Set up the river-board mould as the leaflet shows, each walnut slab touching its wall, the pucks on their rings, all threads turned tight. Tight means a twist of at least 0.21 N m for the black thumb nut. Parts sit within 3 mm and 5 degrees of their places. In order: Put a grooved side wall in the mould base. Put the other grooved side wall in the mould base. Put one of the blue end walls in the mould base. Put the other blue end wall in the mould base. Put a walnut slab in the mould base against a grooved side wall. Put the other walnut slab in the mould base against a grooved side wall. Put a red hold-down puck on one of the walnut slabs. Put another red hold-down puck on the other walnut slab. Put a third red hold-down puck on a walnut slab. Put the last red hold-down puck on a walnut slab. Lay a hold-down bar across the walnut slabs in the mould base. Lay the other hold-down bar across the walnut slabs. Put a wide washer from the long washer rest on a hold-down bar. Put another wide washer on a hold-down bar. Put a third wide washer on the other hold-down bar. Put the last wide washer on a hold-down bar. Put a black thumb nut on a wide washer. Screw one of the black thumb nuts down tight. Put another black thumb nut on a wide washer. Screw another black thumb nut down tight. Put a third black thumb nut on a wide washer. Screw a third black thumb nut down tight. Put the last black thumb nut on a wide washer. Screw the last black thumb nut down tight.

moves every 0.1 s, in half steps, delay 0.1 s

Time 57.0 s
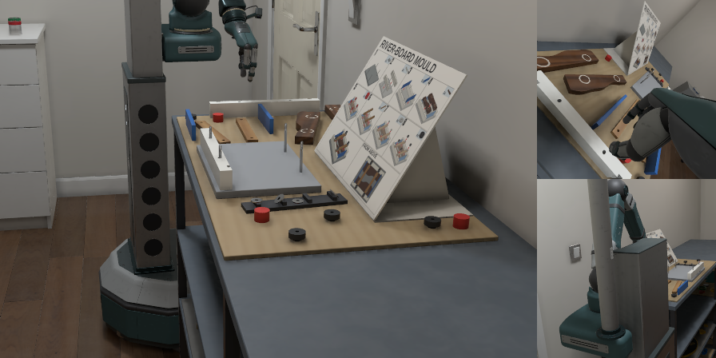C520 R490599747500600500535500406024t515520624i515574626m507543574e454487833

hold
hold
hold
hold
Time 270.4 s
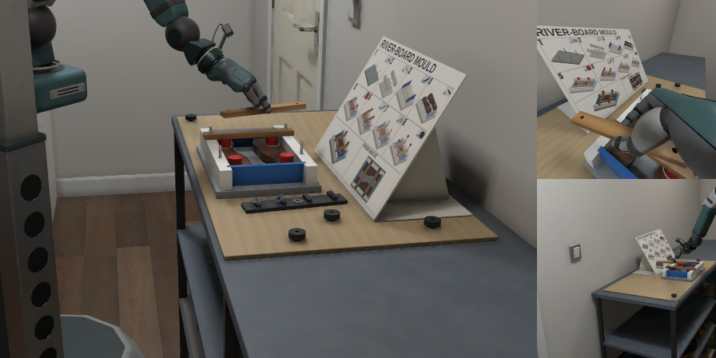C520 R502600662556578529546500411012t515527625i515564626m507544566e405492692

hold
hold
hold
hold
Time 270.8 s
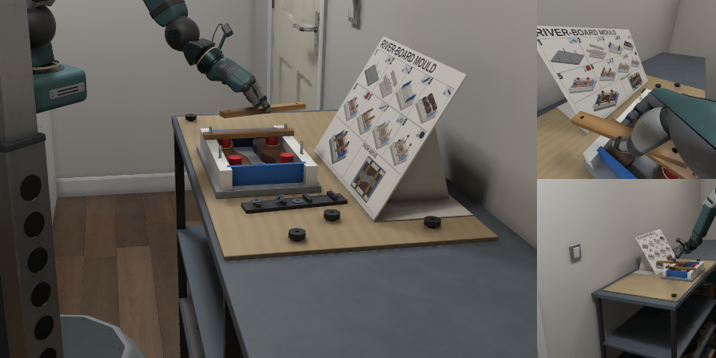C520 R501600662556578529546500411012t515527625i515564626m507544566e405492692

hold
R500500496 B500500500
R503500472500504500500
R506500443500510500500
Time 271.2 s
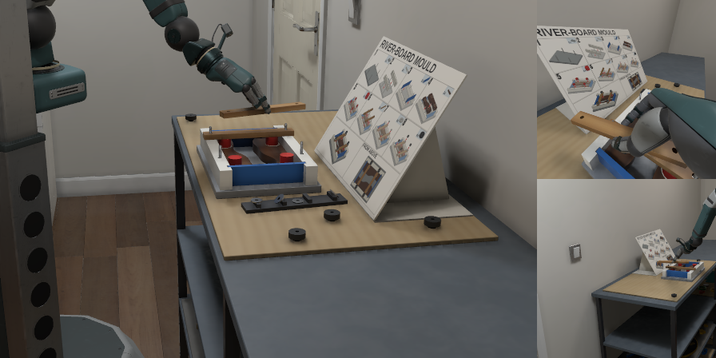C520 R501600661556578529546500411012t515527625i515564626m507544566e405492692

R506500416500514500500
R504500399501516503500
R498498392499518502500
R493500389500518500500t500508498i501493499
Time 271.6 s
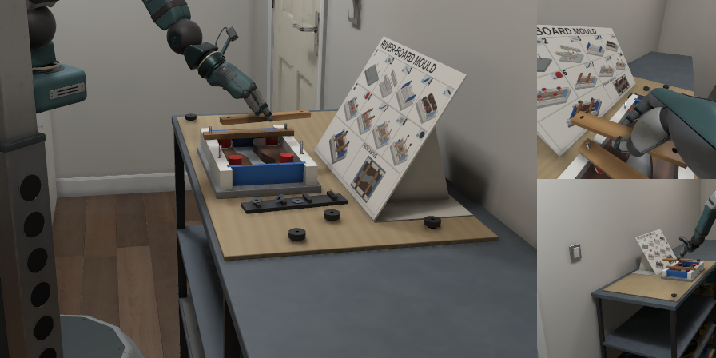C520 R503600643558578524537501407012t515527625i515564626m507544566e407495686

R489500392500518500500t500509497i501492498m500500499
R487502400499516502500t500510497i501490498m500501498
R488510425499512502500t501510497i502489497
R491520455t501509498i502490497m500501498
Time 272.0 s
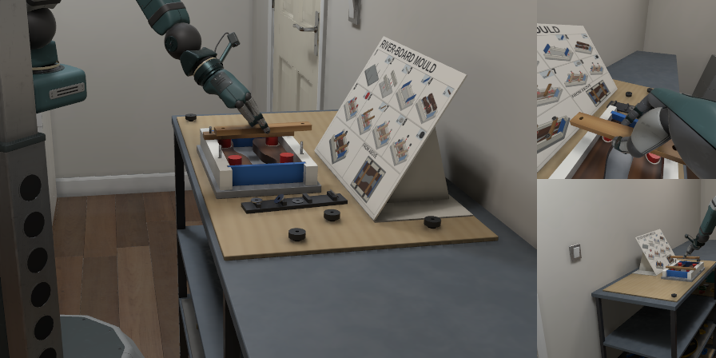C520 R501600622560578517526501403011t515528624i515565626m507544565e408499678

R495516479t501505499i501493498m500500499
Rm500499501
hold
Rm500500502
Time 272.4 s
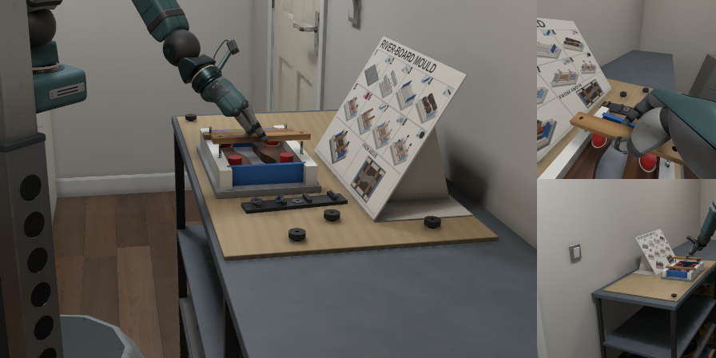C520 R500603619560579516524501403012t515528624i515564626m507544565e409501675

R500500500501502498500
R500498500502504496500
R497498501501504494500
R497498501501504494500
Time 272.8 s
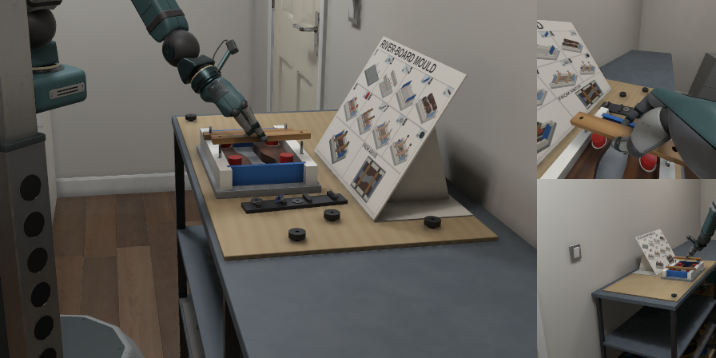C520 R501602618561577515522502403012t515528624i515564626m507544566e409501675

R497498501501504494500
hold
hold
hold
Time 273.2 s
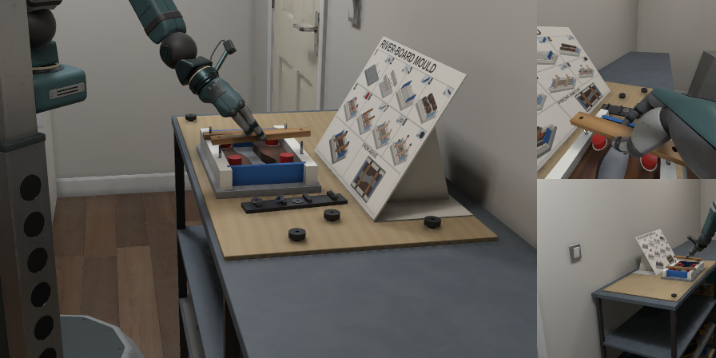C520 R500602618564575514521501402012t515528624i515564626m507544566e409501675

hold
R503502499
R503504499499498502500
R502508501
R502512501
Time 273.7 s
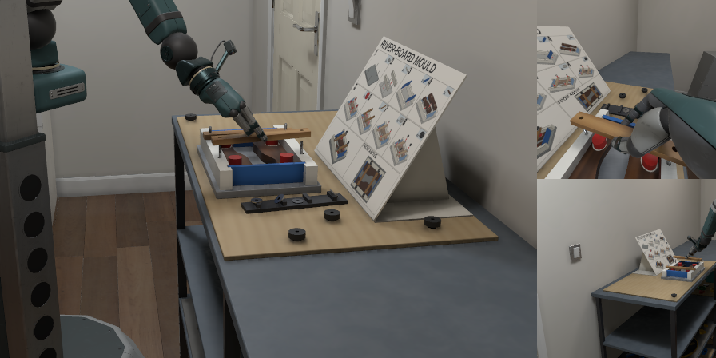C520 R501603618564575514521501402012t515528624i515564626m507544566e409502675

R500516500
R500518500
R498520499
R500520500
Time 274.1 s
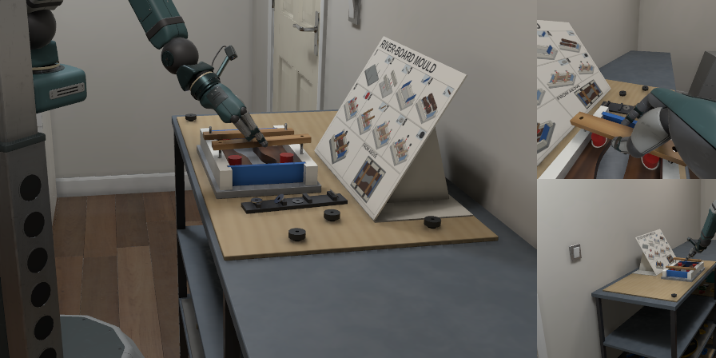C520 R501606618564576515521501402012t515528624i515564626m507544566e410503674

R500520500
R499520502
R499518502
hold
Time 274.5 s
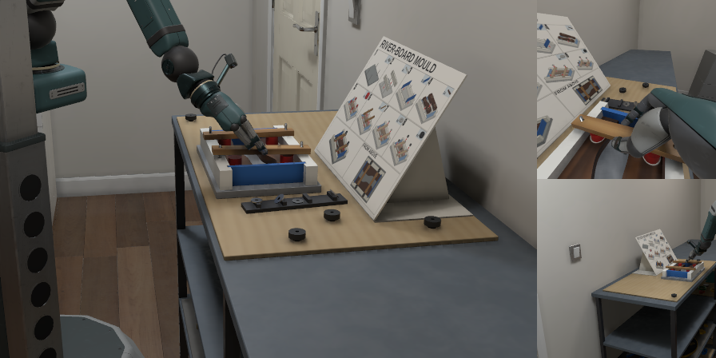C520 R501610618564576515521501402012t515528624i515564626m507544566e412505673

R500504500t500507499i501494499m500500501
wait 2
Rt500503499i500497499
Rt500499500i500499500m500500499
Rt500497500i500502500
Rt500496500i500504500
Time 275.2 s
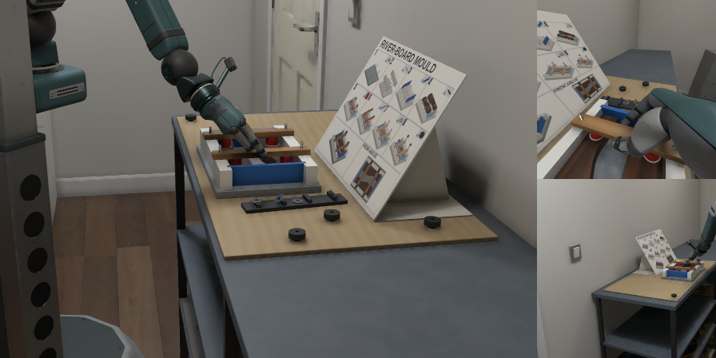C520 R501611619564576515521501402013t515527625i515565626m507544567e413506672

Rt500494500i500508500m500500502
R501500498t500496500i500506500m500499505
Rt500499500i500503500
R500500500i500500499m499500505
